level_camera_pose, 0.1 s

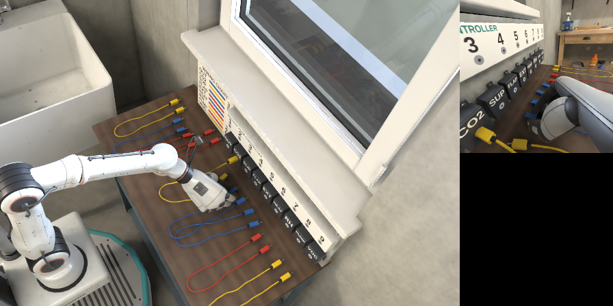R 83 1230 657, 50 79 37, 59 0 -80, 0, tips 24 51 174, 23 82 176, 9 62 97, -14 57 87, -30 57 78. Base. Camera 1248, 5 83 55, 100 -7 0
R521808414550579537559500420000t500500500i500500500m500500500r500500500l500500500 B500500500

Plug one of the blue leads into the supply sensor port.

R521808414550579536559500419000t499516495i502485495m500500496r500501496l500501497
